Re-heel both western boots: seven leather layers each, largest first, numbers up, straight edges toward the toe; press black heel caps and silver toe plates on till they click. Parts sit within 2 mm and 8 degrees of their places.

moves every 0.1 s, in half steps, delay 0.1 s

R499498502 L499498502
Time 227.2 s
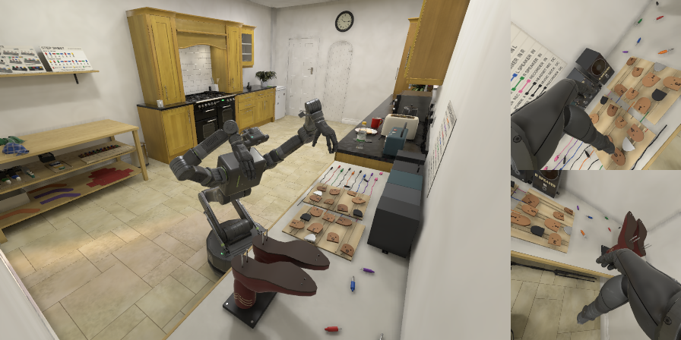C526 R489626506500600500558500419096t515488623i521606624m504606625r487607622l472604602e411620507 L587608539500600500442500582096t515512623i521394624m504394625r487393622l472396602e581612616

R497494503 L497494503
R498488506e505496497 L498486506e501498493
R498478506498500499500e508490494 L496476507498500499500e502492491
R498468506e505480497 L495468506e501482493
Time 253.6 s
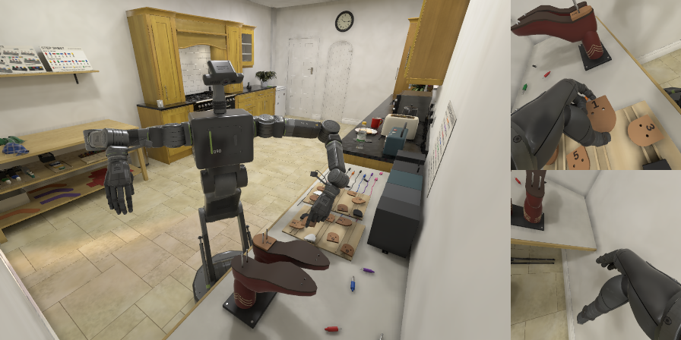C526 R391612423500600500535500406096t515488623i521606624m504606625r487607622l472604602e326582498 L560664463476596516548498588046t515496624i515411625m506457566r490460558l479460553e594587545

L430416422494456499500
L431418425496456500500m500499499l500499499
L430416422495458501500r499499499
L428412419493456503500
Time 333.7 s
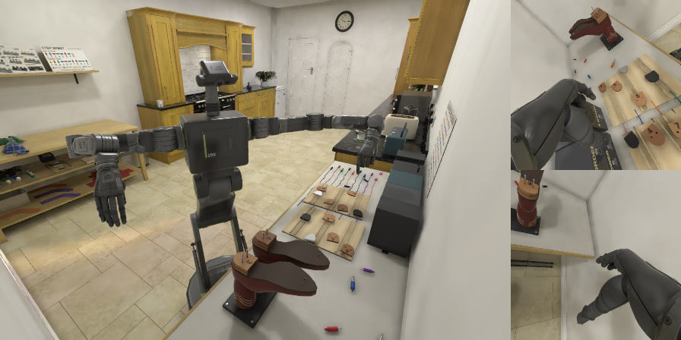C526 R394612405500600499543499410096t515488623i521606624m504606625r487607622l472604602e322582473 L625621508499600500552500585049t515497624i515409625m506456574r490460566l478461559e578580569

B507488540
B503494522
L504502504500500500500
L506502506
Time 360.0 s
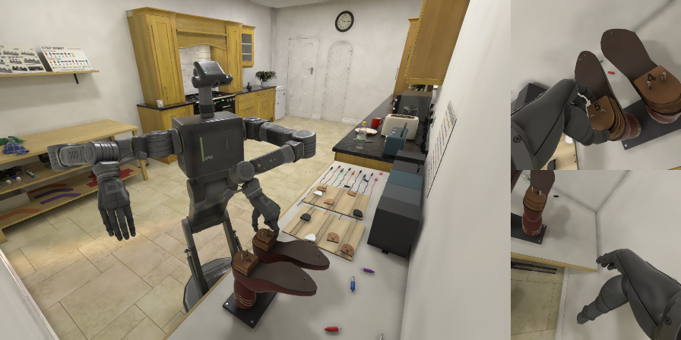C526 R404612394500600500554500416096t515488623i521606624m504606625r487607622l472604602e325582453 L509635409499600500416500554039t515491625i515418625m506456563r490457556l478458551e548578473

L501468501t500502500i500498500
L507444507500502500500t500503500i500497500
L532436525500516500500t500504500i500494500m500501504r500500503l500501502
L562444545500530500500t500502500m500500506r500501504l500502505e571464570
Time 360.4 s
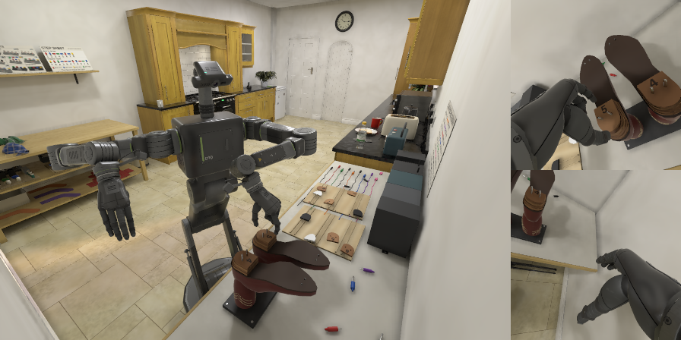C526 R403612393500600500554500416096t515488623i521606624m504606625r487607622l472604602e325582453 L510628409500600500417500555043t515494625i515415625m506456563r490457556l478459551e549575474

L589478563500544500500t500501500m500500507r500502507l500501504e595482606
L604516571500552500500m500500506e598508632
L605552575500552500500m500501505r500499503l500500502e586530645
L601564571500550500500r500500502
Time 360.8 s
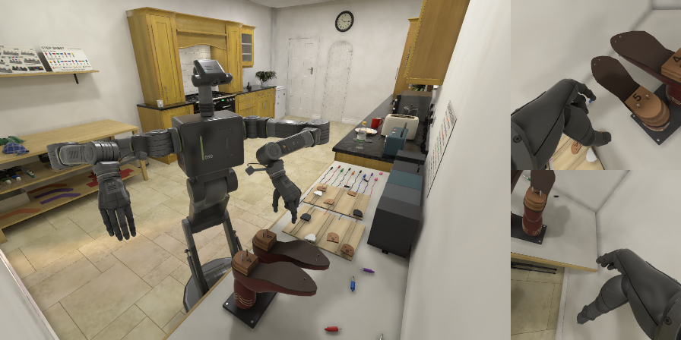C526 R404612394500600500554500416096t515488623i521606624m504606625r487607622l472604602e324581453 L529626422500600500439500579047t515496625i515411625m506456571r490459563l478460556e567572495

L595568568500550500500m500500502r500500502
L598568568500550500500r500501503l500500502
L599572570500550500500r500501501
L597570567500548500500r500501501l501500501e506514616
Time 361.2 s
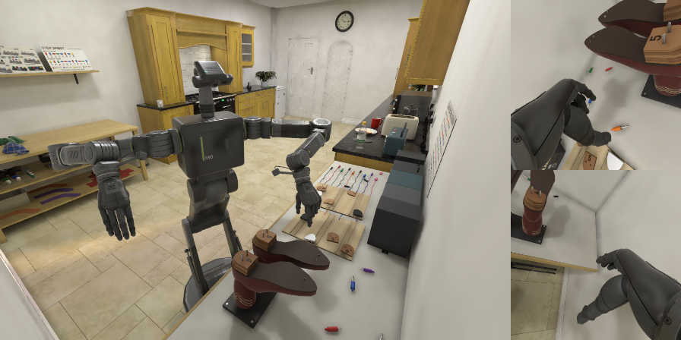C526 R404612394500600500554500416096t515488623i521606624m504606625r487607622l472604602e324582453 L549641437500600500471500596047t515496625i515411625m506457574r490459566l478460558e578580526

L591566561500546500500l501501501e500502591
L582560556500542500500
L576554550500540500500
L575552549499538499500
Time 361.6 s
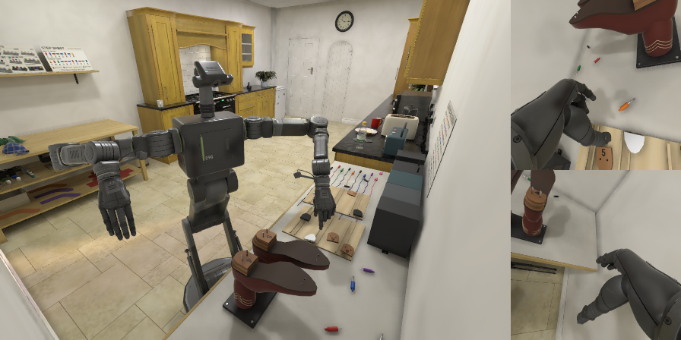C526 R404612394500600500554500416096t515488623i521606624m504606625r487607622l472604602e324582453 L567655449500600500503500600047t515496625i515411625m506456574r490460566l479461559e579582546

L573550548499536499500
L572552549500538500500
L573556550500540500500
L560556541499532499500
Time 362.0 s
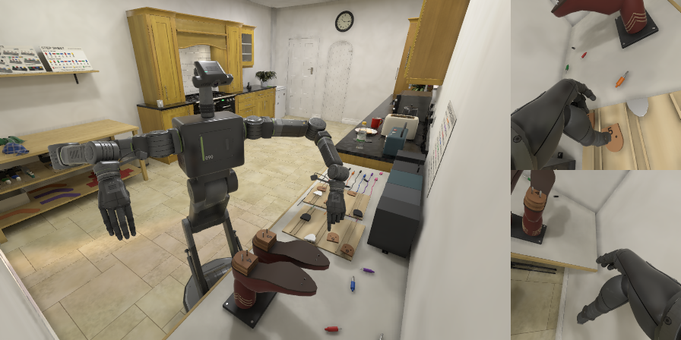C526 R404612394500600500554500416096t515488623i521606624m504606625r487607622l472604602e324582453 L583666460500600500529500596047t515496625i515411625m506456574r490460566l479461559e578586551

L536550526499520499500
L514532511500510500500
L504514504
hold
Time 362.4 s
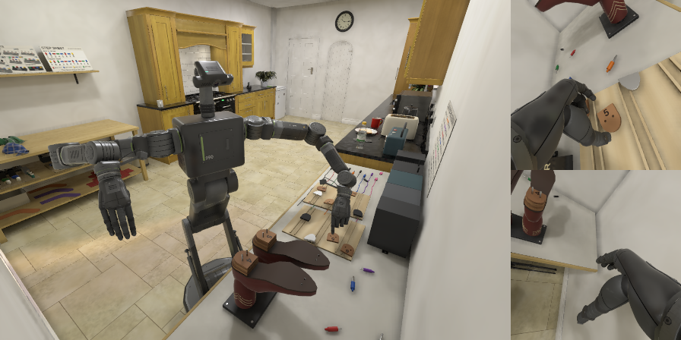C526 R404612394500600500554500416096t515488623i521606624m504606625r487607622l472604602e324582453 L590675465500600500541500591047t515496625i515411625m506456574r490460566l479461559e577592550

hold
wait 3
L500500497
hold
L500498497
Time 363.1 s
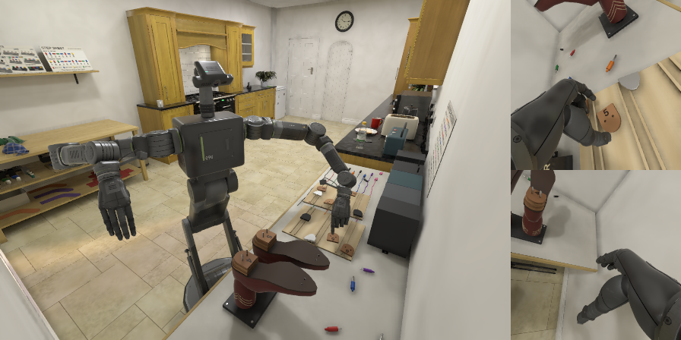C526 R404612394500600500554500416096t515488623i521606624m504606625r487607622l472604602e324582453 L590675465500600500541500591047t515496625i515411625m506456574r490460566l479461559e577592549

hold
L501498499500502500500
L500500500
L500516500500494500500
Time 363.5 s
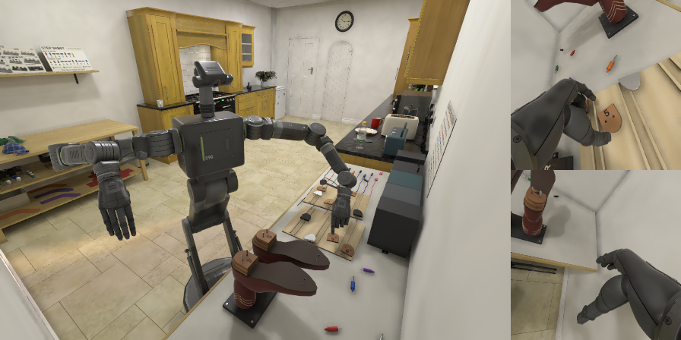C526 R404612394500600500554500416096t515488623i521606624m504606625r487607622l472604602e324582453 L590675465500600500542500591047t515496625i515411625m506456574r490460566l479461559e577592549

L501536499500484500500
L503550497500482500500
L504550498500486500500
L501540499
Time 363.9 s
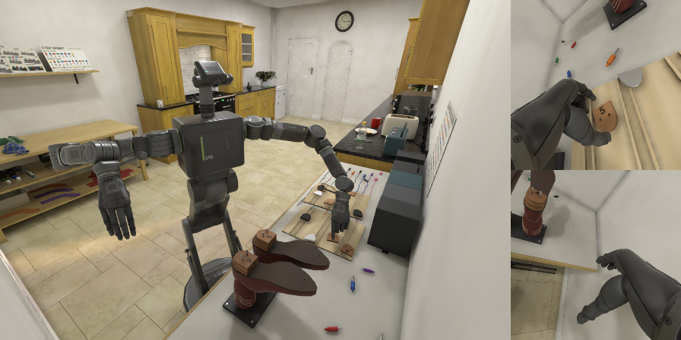C526 R404612394500600500554500416096t515488623i521606624m504606625r487607622l472604602e324582453 L590683464500600500533500594047t515496625i515411625m506456574r490460566l479461559e577594548

L500528500
L500516500
L500506500
hold
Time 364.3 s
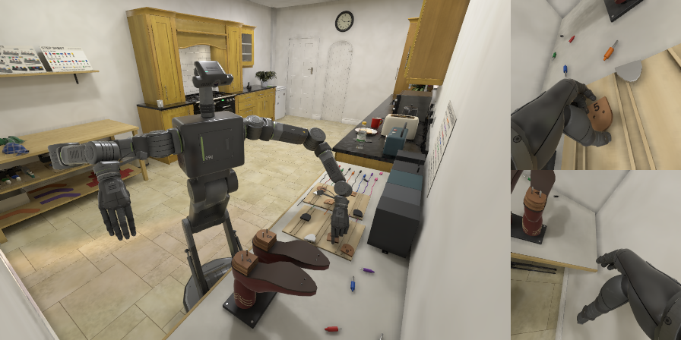C526 R404612394500600500554500416096t515488623i521606624m504606625r487607622l472604602e324582453 L590688464500600500531500595047t515496624i515411625m506456574r490460566l479461559e577598546

hold
Li500501500
L500502500
L500504500t500495500i500506500m500500499r500499499
L500506500t500491500i501510500m500500497r500500497l500500497
Lt500490500l501500497
Lt500490500i501509500m500500497r500500497
Lt500491500m500500497r500500497l501499497
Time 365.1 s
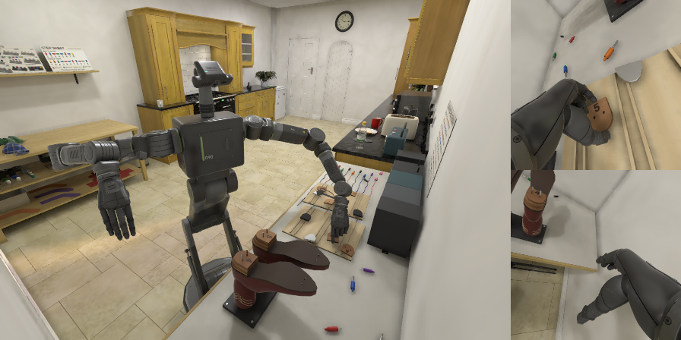C526 R403612394500600500554500416096t515488623i521606624m504606625r487607622l472604602e324582453 L590688464500600500531500595040t515492624i515418625m506456571r490460563l479461557e577598546

Lt500494500i500505500m500500497r500500497
Lt500495500i500504500m500500497r500500497
Lt500496500i500503500r499499499l499499499
Lt500497500m500499500l499500500
Lm500500502r500499501l500500501
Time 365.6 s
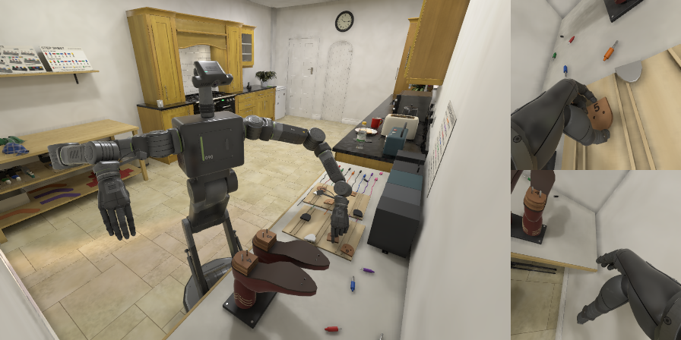C526 R403612394500600500554500416096t515488623i521606624m504606625r487607622l472604602e324582453 L590688464500600500531500595039t515491624i515418625m506456567r490459560l478460554e577598546

Ll501501502
L501504501i500502500r500500502
L501502501m500500501
L501500501m500500501l500500501
hold
L500498500
L500496500
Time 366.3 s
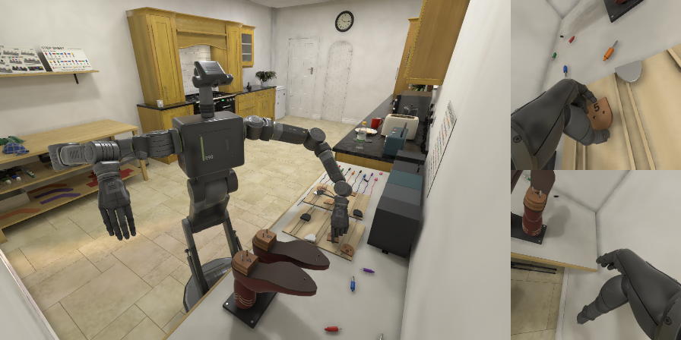C526 R404612394500600500554500416096t515488623i521606624m504606625r487607622l472604602e324582453 L590688464500600500531500595038t515490624i515418625m506456570r490459562l479461556e577598546

L500494500t500498500i500503500m500500501
L501490499
L500486500
L497482503500502500500
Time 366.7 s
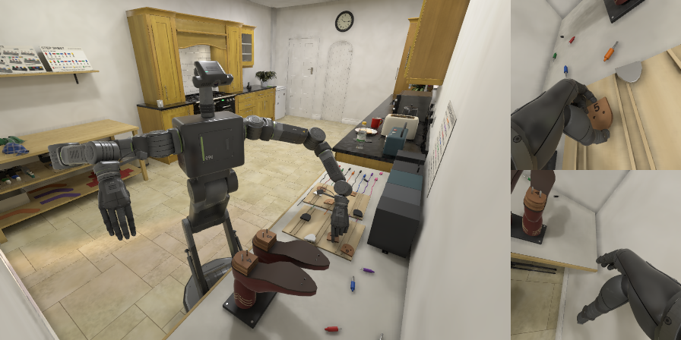C526 R404612394500600500554500416096t515488623i521606624m504606625r487607622l472604602e324582453 L590687464500600500531500595038t515490624i515418625m506456571r490459562l479461556e577597546

L490484507500506500500
L483488512500512500500
L475494518500518500500
L469498521500522500500
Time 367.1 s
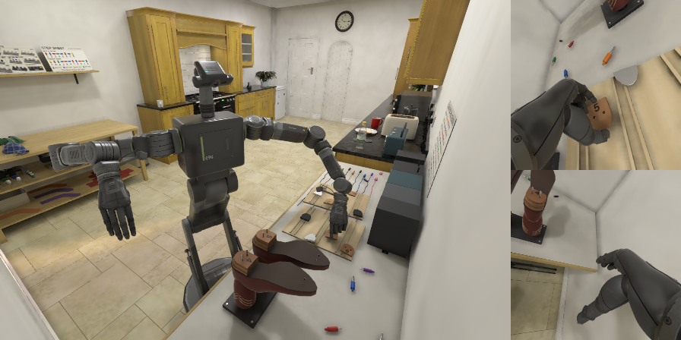C526 R404612394500600500554500416096t515488623i521606624m504606625r487607622l472604602e324582453 L588684466500600500536500593038t515490624i515418625m506456571r490459562l479461556e577596549

L468498522500524503500
L468500522500524503500
L472506521500520500500
L479512516500514500500
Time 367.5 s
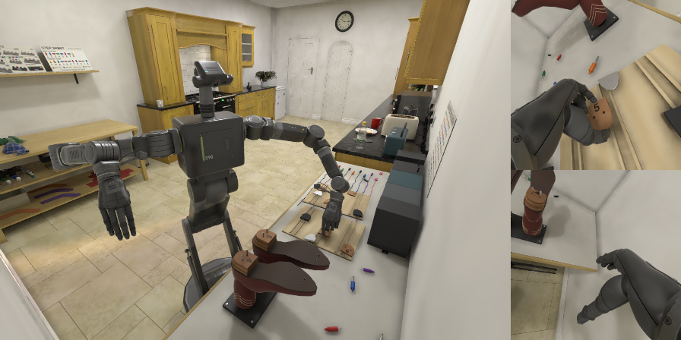C526 R404612394500600500554500416096t515488623i521606624m504606625r487607622l472604602e324582453 L582684470499600500551501586038t515490624i515418625m506456571r490459562l479461556e576596552

L489516509500508500500
L497516503
hold
hold
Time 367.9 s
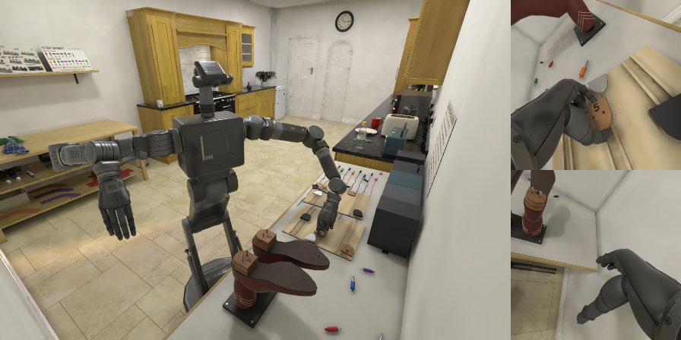C526 R404612394500600500554500416096t515488623i521606624m504606625r487607622l472604602e324582453 L579687473500600499556501583038t515491624i515418625m506456571r490459562l479461556e576597552

hold
Lt500495500i501505500
Lt500491500i501509500m500500497r500499498l500499498
L500494497r500500497l501499498
L497476494501498501500t500491499i500509499m500500497l501499498
L488452486500494500500m500500497r500499497l501499498e503472511
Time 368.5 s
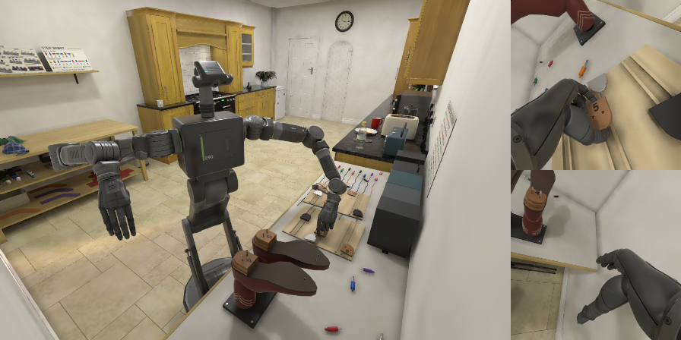C526 R404612394500600500554500416096t515488623i521606624m504606625r487607622l472604602e324582453 L579686472500600500556501583037t515490625i515419626m506456568r490459560l479460555e576596552

L468430467500482500500m500500497r500499497l500500498e504464510
L448418448500472500500m500500497l500500498e504462507
L436418437500466500500e506468494
L433420431500464500500m500499498r500499498l500499499e507472481
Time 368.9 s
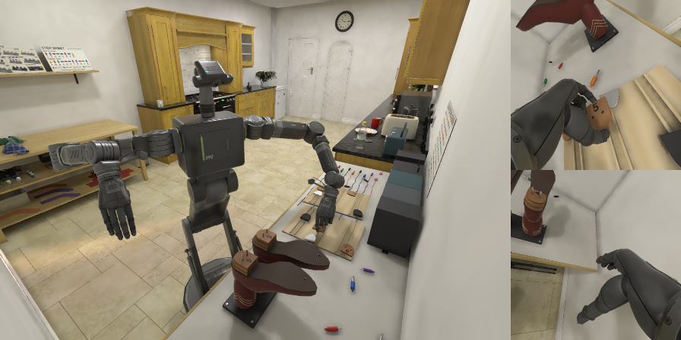C526 R404612394500600500554500416096t515488623i521606624m504606625r487607622l472604602e324582453 L573674466500600500547500588037t514490624i515419625m506456565r490458558l479459553e577590554

L432422430499464501500e508476469
L434422430499464501500
L433422431501464501500
L430414425501460501500
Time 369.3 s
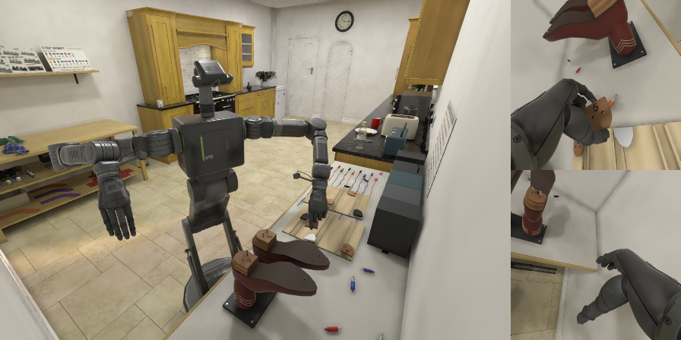C526 R404612394500600500554500416096t515488623i521606624m504606625r487607622l472604602e324582453 L557656450500600499520501598038t514490624i515419625m506455563r490458556l478458551e579584545

L427410423499458501500
L427410423499458501500e497476398
L424410423500458500500e488466379
L423410421500458500500e475462369
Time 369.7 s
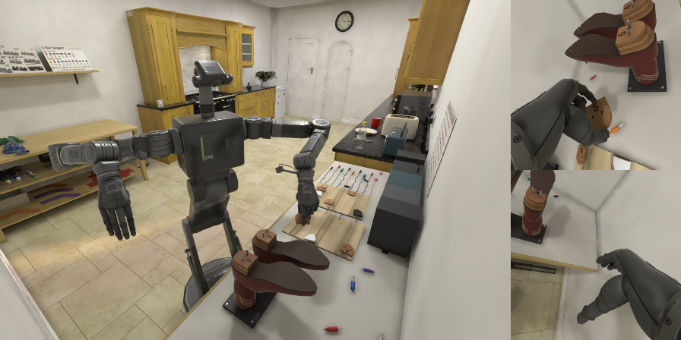C526 R404612394500600500554500416096t515488623i521606624m504606625r487607622l472604602e324582453 L543640436500600499494501600038t514490624i515419625m506455563r490457556l478458551e579582531

L419424417500456500500e460460360
L413444412500452500500
L408468408500450500500
L406486405500450500500
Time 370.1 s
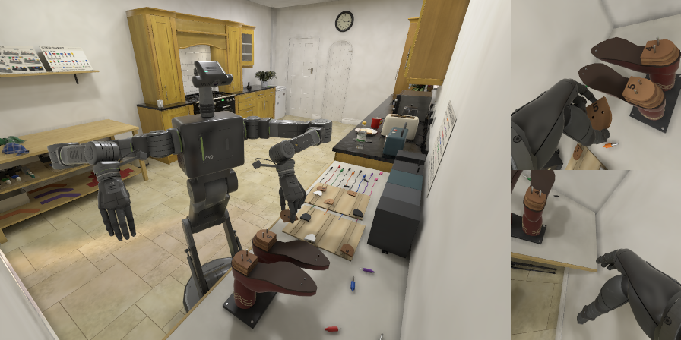C526 R404612394500600500554500416096t515488623i521606624m504606625r487607622l472604602e324582453 L526624419500600500463500593038t514490624i515419625m506455563r490457556l478458551e571574501

L404498403500448500500e380494362
L403500402499448499500e359494372
L407500406499450499500e351498392
L414504416499454499500e349506415
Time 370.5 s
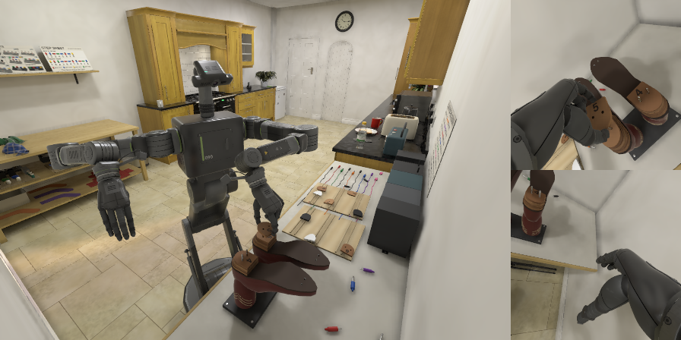C526 R404612393500600500554500416096t515488623i521606624m504606625r487607622l472604602e324581453 L506623398500600500431500573038t514490624i515419625m506455563r490457556l478458551e546572472

L436516439497466500500
L464534468497480500500
L490534490
L501516499
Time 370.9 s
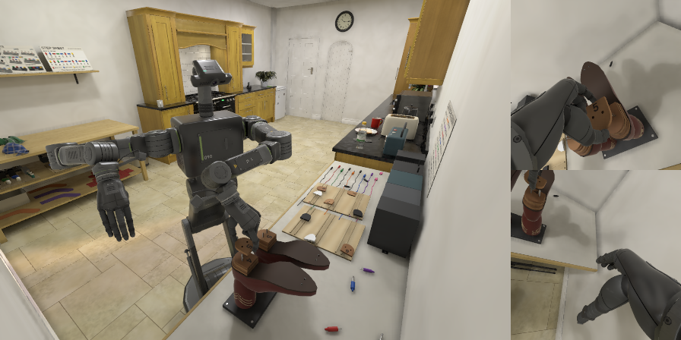C526 R403612393500600500554500416096t515488623i521606624m504606625r487607622l472604602e324581453 L491626384501600500415501553038t514490624i515419625m506455563r490457556l478458551e522575459

hold
L501498501500500500500
hold
hold
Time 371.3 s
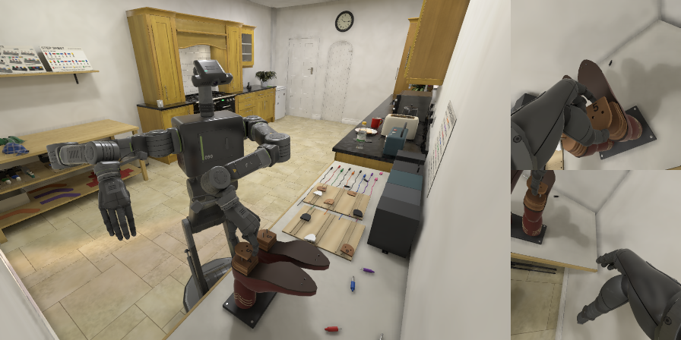C526 R404612394500600500554500416096t515488623i521606624m504606625r487607622l472604602e324581453 L492629384501600499415501553038t514490624i515419625m506455563r490457556l478458551e521576459

hold
hold
L504498504
hold
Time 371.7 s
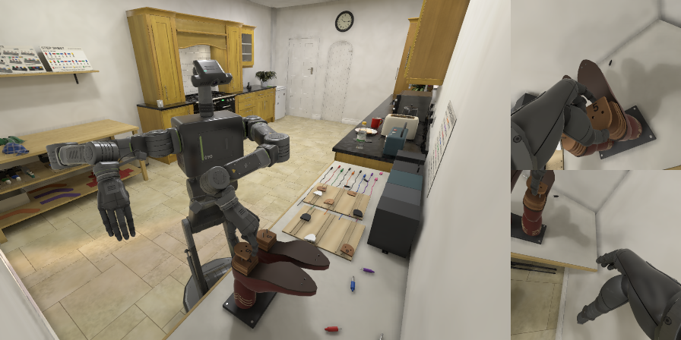C526 R404612393500600500554500416096t515488623i521606624m504606625r487607622l472604602e324581453 L491629384501600499415501553038t514490624i515419625m506455563r490457556l478458551e521576459

hold
hold
L501498501500498500500
L501502501501498499500
L500508503
